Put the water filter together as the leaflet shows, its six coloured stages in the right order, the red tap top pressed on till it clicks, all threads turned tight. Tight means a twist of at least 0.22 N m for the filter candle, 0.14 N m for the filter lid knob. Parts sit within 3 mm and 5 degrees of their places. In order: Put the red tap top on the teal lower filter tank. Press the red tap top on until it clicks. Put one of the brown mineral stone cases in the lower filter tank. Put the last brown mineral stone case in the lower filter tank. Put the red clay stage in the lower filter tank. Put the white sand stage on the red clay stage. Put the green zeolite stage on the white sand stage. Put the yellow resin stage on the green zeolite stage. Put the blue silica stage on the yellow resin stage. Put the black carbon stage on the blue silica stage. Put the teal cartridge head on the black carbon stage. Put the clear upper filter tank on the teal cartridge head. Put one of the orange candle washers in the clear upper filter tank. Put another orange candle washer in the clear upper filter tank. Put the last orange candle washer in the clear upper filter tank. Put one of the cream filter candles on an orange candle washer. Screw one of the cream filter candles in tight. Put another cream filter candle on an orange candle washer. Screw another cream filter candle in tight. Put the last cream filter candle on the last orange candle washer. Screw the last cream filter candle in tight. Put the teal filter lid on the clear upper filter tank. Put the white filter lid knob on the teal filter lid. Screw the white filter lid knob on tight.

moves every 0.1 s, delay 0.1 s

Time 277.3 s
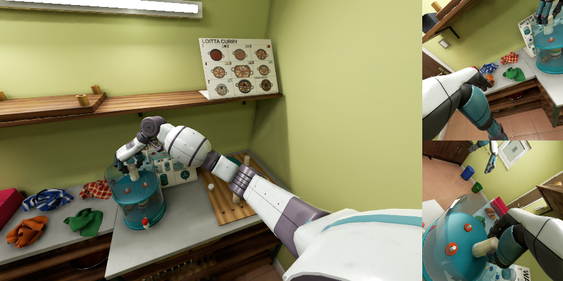C530 R406619389480594526410492457028t518533653i535581654m509582654e537608351 L356616281501600500555500417119t521513652i530370654m506370654e362597148 E467531

R498506501500518500500t509533489i497485495
R499506501500517500500
R499506501500511500500
R499506502500505499500t512534489
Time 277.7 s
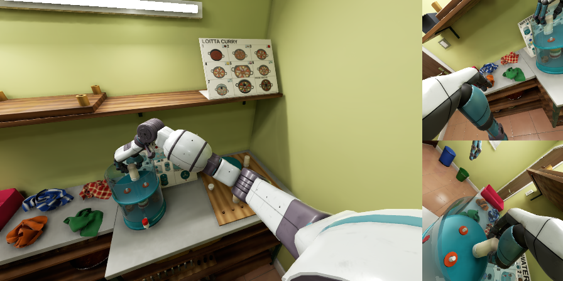C530 R406619388486594530402492480028t516532653i534580654m509582654e538610350 L356616281501600501555500417119t521513652i530370654m506370654e362597148 E467531

R500506502500502499500
hold
Rt513534488i497486496
hold
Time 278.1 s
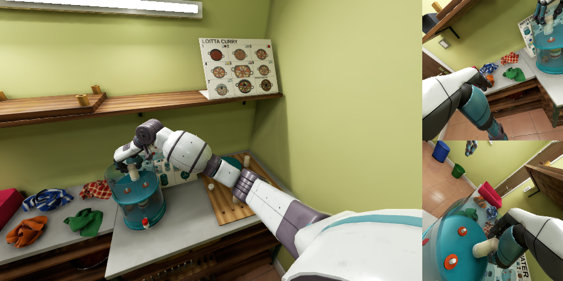C530 R406619388486594530402492481028t516532653i534580654m509582654e538610350 L356616281500600501555500417119t521513652i530370654m506370654e362597148 E467531

Rt511526492i498489497m499487495
R500504502t503509499i499496499m500495499
R500502502t499500500i501500500m500500501
Rt500499500i500501500m500501500
R500502502
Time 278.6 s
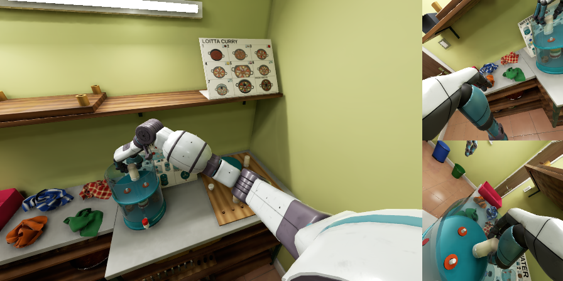C530 R406619388487595530402492481031t515531653i535581654m509584655e538610350 L356616281501600501555500417119t521513652i530370654m506370654e362596148 E467531

Rt501500500i499501500m500501499
R500500501500500500500t501498500i500502500m500502500
R501497501t502493500i499507500m500507500
R501492500t505490500i499512500m500510500
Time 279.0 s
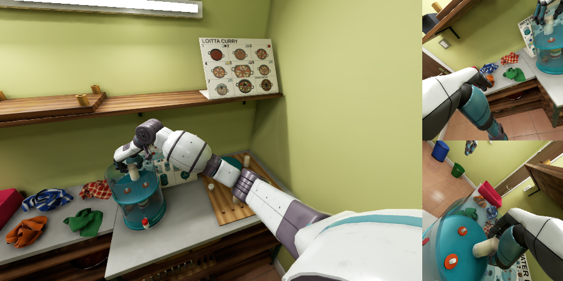C531 R407619388487595530402492482035t516529653i535584654m509586654e538610349 L356616281500600501555500417119t521513652i530370654m506370654e362596148 E467531

R502484500500501500500t504494500i499510500m500507500
R504476501500502500500t503498500i500504500m500502500
R511471504499504499500
R520471507498507499500
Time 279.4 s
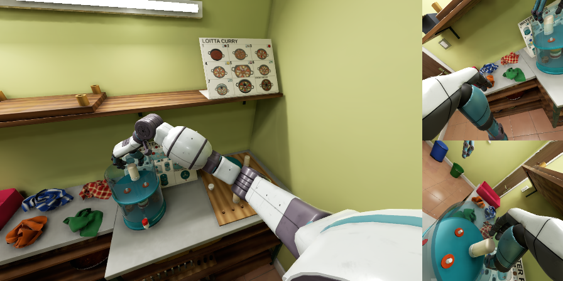C531 R408610389488595530402492484051t520522653i534594654m509594654e539606352 L356616281500600501555500417119t521513652i530370654m506370654e362596148 E467531

R533477511497512499500
R544485513497518499500
R551494514496523500500
R553501514495526500500
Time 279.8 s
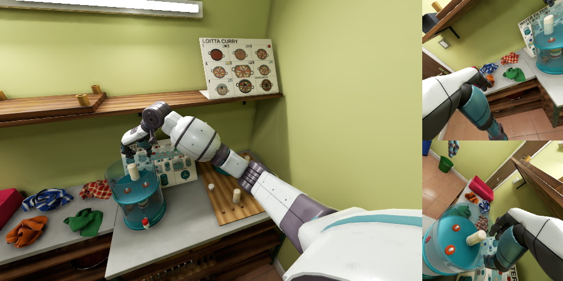C531 R424601394495596528400493506051t521522653i534593654m509593654e551605353 L356616281501600501555500417119t521513652i530370654m506370654e362596148 E467531

R552507512495527500500
R549510510495527500500
R547513508495527501500
R546514507495528501500
